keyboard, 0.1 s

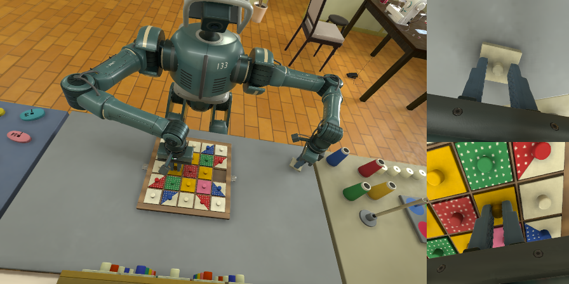R -32 671 343, 0 100 0, -100 0 7, 13. L 475 680 412, 0 100 0, 51 0 86, 28. Base. Camera 704, 13 81 57, 99 -16 0

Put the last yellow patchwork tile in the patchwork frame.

R> f1 z15 L> x28
